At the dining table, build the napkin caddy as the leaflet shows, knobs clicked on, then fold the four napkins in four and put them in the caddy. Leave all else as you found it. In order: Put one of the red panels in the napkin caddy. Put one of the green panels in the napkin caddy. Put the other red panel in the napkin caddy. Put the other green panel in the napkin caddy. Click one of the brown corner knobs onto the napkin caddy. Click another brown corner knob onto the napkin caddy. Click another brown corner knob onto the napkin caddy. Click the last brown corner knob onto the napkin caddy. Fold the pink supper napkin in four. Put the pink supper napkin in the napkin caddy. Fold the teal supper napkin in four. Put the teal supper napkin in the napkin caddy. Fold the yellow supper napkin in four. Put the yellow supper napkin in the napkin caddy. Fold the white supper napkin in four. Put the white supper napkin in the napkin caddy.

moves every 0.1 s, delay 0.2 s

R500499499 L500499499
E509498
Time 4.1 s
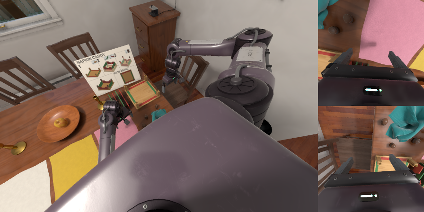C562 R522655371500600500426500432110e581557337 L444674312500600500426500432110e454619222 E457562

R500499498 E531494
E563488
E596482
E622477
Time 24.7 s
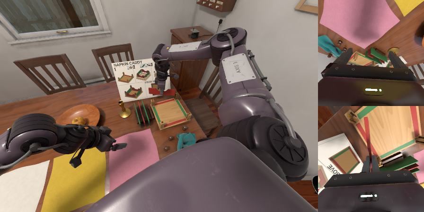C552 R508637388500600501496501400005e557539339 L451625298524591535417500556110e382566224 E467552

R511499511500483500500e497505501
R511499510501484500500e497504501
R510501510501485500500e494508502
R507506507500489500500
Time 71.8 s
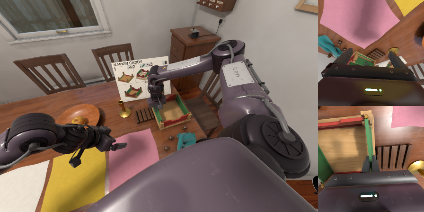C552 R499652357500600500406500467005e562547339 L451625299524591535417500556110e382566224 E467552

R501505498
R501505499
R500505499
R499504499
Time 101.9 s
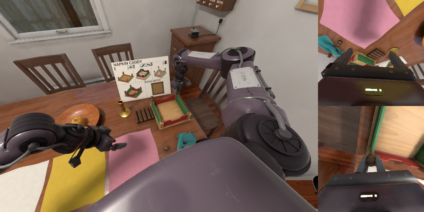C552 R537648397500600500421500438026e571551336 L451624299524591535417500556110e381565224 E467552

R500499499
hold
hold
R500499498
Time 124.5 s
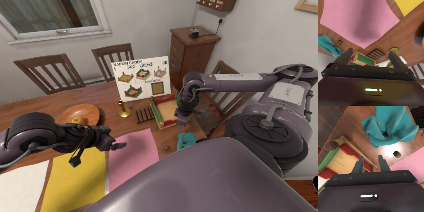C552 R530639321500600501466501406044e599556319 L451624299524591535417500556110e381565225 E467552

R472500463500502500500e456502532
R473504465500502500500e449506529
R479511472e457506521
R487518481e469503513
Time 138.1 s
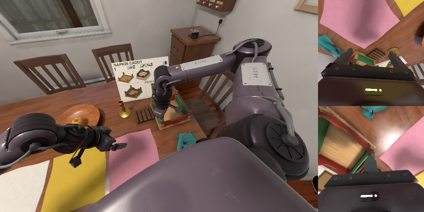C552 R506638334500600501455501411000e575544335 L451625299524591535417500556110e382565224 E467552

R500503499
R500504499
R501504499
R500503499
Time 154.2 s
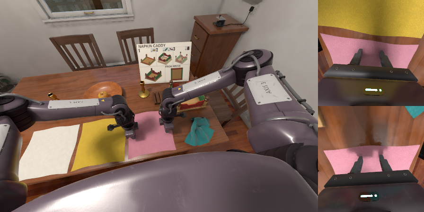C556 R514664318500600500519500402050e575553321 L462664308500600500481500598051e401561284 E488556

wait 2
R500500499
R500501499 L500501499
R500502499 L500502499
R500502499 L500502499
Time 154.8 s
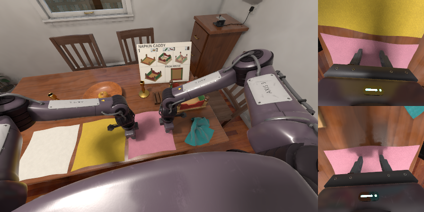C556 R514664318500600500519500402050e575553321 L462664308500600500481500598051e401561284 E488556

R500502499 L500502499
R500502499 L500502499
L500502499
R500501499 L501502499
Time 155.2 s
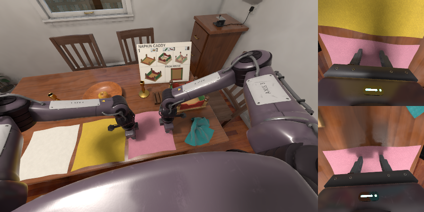C556 R514665318500600500519500402050e575554321 L462665308500600500481500598051e402561284 E488556

R500502499 L501501499500500500497
R501502499 L500501499500500500496
R501503499 L500502499500500500508
hold
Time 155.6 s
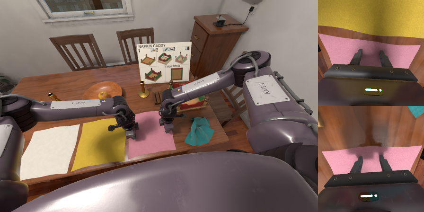C556 R514666318500600500519500402050e575554321 L462666308500600500481500598051e402562285 E488556

R501502499500500500495 L500502499500500500504
L500502499500500500507
hold
L500501499
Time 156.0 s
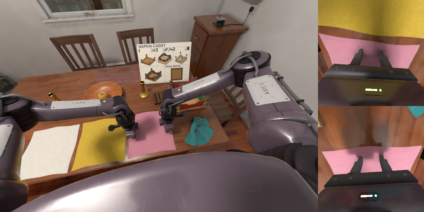C556 R514666318500600500519500402050e575554321 L462666308500600500481500598049e402562285 E488556

hold
hold
R500501499500500500495 L500502499500500500495
hold
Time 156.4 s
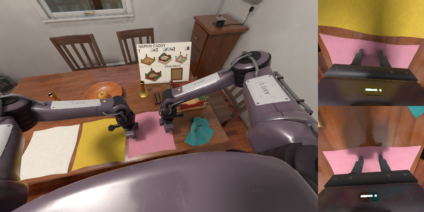C556 R514666318500600500519500402045e575554321 L462666308500600500481500598045e402562285 E488556

R500502499
hold
R501502499500500500494 L500501499500500499494
hold
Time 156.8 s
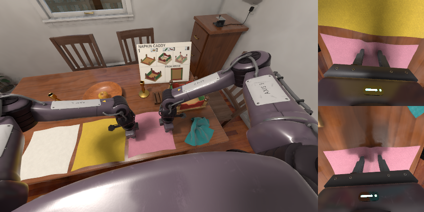C556 R514666318500600500519500402040e574554321 L462666308500600500481500598040e402562285 E488556

L500502499
hold
R501502499500500500495 L500502499500500500495
hold
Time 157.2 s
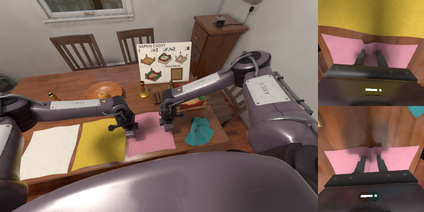C556 R514666318500600500519500402035e575554321 L462666308500600500481500598034e402562285 E488556

hold
hold
R500502499500500500495 L500501499500500500495
hold
hold
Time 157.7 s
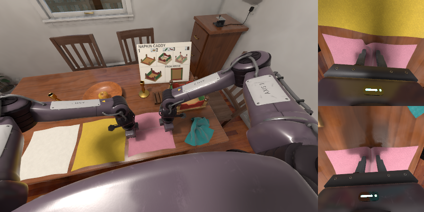C556 R514666318500600500519500402025e575554321 L462666309500600500481500598025e402562285 E488556

L500502499
R501502499500500500495 L500502499500500500495
hold
hold
hold
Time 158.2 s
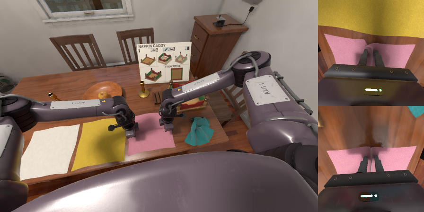C556 R514666318500600500519500402021e575554321 L462666309500600500481500598020e402562285 E488556

R501502499500500500494 L500501499500500500495
hold
L500502499
hold
hold
hold
hold
hold
hold
hold
hold
hold
L500501499
hold
L500502499
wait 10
L500501499
hold
L500502499
hold
hold
hold
R500503499
hold
R501502499
hold
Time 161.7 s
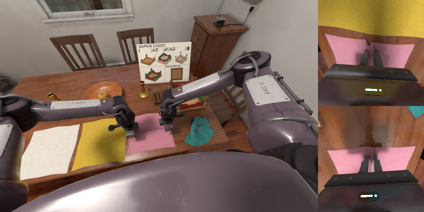C556 R514666318500600500519500402015e575554321 L462666308500600500481500598015e402562285 E488556

hold
hold
L500501499
hold
L500502499
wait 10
R501502499500500500495 L500501499500499500495
hold
L500502499500500500495
L500502498500500500504
hold
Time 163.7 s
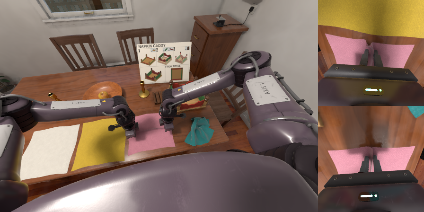C556 R514666318500600500520500402010e575554321 L462666308500600500481500598011e402562285 E488556

hold
R500502499500500500497 L499502499500500500504
hold
hold
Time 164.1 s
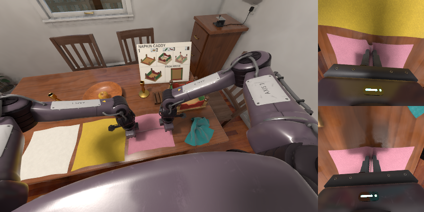C556 R514666318500600500520500402005e575554321 L462666309500600500480500598005e402562285 E488556

hold
L500502498500500500490
hold
hold
R501501499
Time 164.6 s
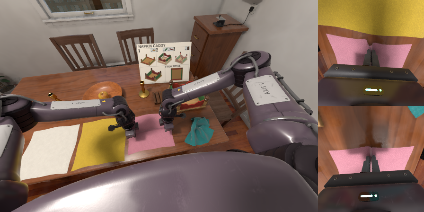C556 R514666318500600500520500402005e575554321 L462666309500600501480499598002e402562285 E488556

hold
R500502499
L500503498
hold
L500502498
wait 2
R501501499
hold
R500501499500500500495 L500503498
R500502499
L499502498
hold
R500501499
L500503498
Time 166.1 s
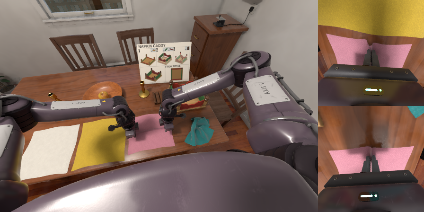C556 R514666318500600500520500402003e575554321 L462666309500600501480499598002e402562284 E488556

hold
R501502499 L500502498
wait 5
R500499499 L499500498
R501495499 L499497498
R501489499 L500490499
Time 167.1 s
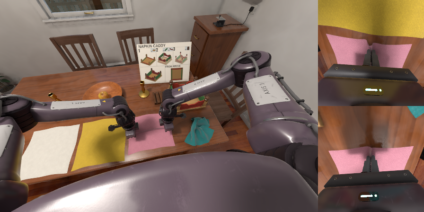C556 R514666318500600500520500402002e575554321 L462666308500600500480500598002e402562284 E488556

R501484499 L500483499
R500481499 L500481499
R500480499 L499480499
R501480500 L499480499
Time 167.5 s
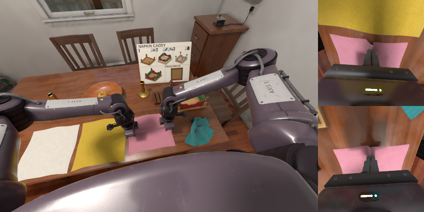C556 R514659318500600500520500402002e577551320 L462660308500600500480500598002e400559284 E488556

R501480499 L500480499
R501481499 L500481499
R501481499e502487499 L499480499e498486500
R500480499 L499480499e501481502
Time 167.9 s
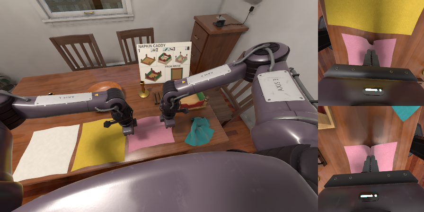C556 R514651318500600500520500402002e579546319 L462651308500600500480500598002e399555283 E488556

R501480499e500494498 L499481499499501500500e501479501
R501480499e504490498 L500481499e502482501
R501480500e503488498 L500480499e501481500
R501482500e503489498 L499481499e503478500
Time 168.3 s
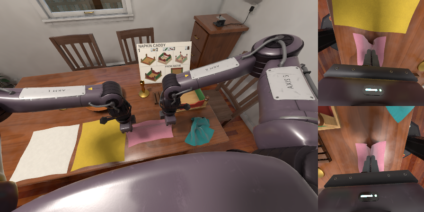C556 R514642318500600500519500402002e581541318 L462642308500600500481500598002e399546283 E488556

R501484499 L499483499e502479499
R501487499 L499487499e502484499
R501491499 L499492498e503488500
Le501494500
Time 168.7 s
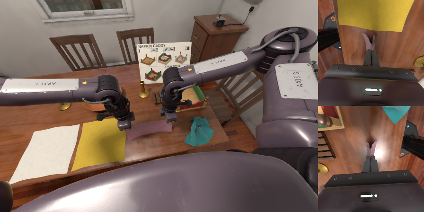C556 R514635318500600500520500402002e582537317 L462635308501600500481500598002e399538282 E488556

hold
hold
hold
L499500499
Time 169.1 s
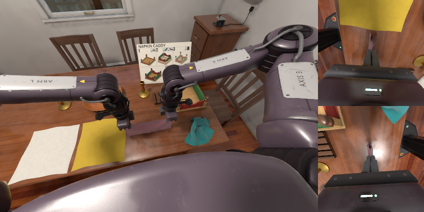C556 R514634318500600500520500402002e582537317 L462634308501600500481501598002e399536282 E488556

hold
hold
hold
hold
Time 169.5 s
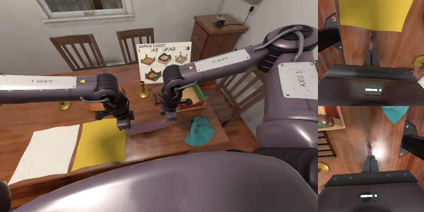C556 R514634318500600500520500402002e582537317 L462634308501600500481501598002e399536282 E488556

hold
hold
hold
hold
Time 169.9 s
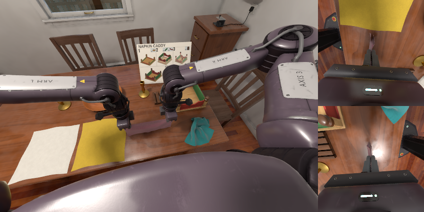C556 R514634318500600500520500402002e582537317 L462634308501600500481501598002e399536282 E488556

hold
hold
hold
R501501501 L499501501
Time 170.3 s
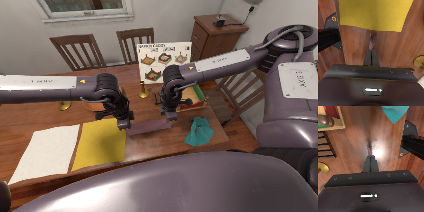C556 R514634318500600500520500402002e582537317 L462634308501600500481501598002e399536282 E488556

R500502504499500500500 L498502504499500500500
R499503508498500499500 L497503508498500500500
R499505512497501499500 L497504511497500500500
R499506513497501499500 L496506513497499500500
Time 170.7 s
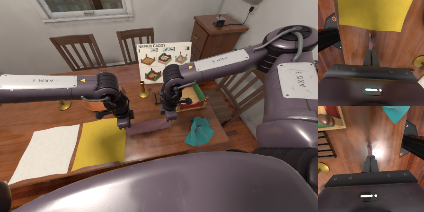C556 R514635320500600498520498402002e581537318 L462635310501600498481502598002e400536283 E488556

R498507513497500499500 L496507514497499500500
R498508514497500499500 L496508513497500500500
R498509513496500499500 L496508512496500500500
R499509512496500498500 L496509512496500500500
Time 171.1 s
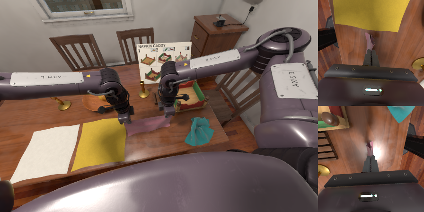C556 R513638326501600493519493402002e579539319 L460638316502600493481507598002e402538285 E488556

R499510512496500498500 L496510512496500500500
R499511512496500499500 L496511511495500499500
R499512511496500499500 L496512510495500499500
R499511511495500499500 L497512511496500500500
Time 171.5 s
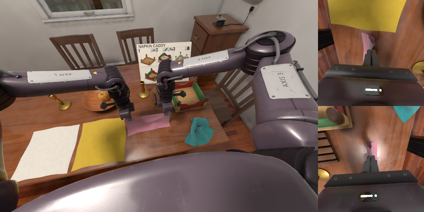C556 R512642331502599486519486403002e574542320 L459642322503599486481514597002e406541288 E488556

R499511511495500499500 L497511511496500500500e517506510
R499512511496500499500 L496512510496500500500
R499512511496500499500 L496512510496500499500
R499512511496500498500 L496512510495500499500
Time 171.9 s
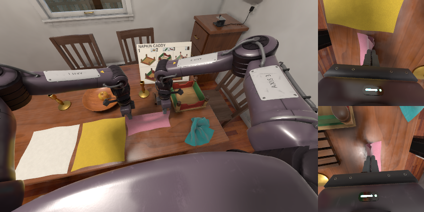C556 R511647336503598479518479404002e568545322 L458647327504598480481521596002e412544291 E488556

R499512510496500498500 L496512509495500500500
R499512510496500499500 L497513509495500500500
R500513509495500499500 L497513509495500499500
R500513509495499498500 L497513509495500499500
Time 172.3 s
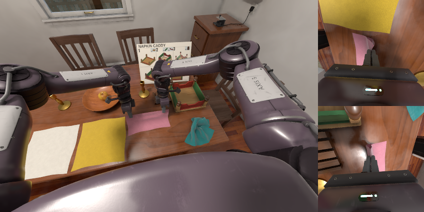C556 R510652341505596472518472406002e560549323 L457652332506596472481528594002e420548295 E488556

R500513509495499498500 L496513508495501500500
R500513510496500499500 L496513508495501500500
R500513510496500499500 L496513508495500500500
R501512509496500498500 L496512508496500500500
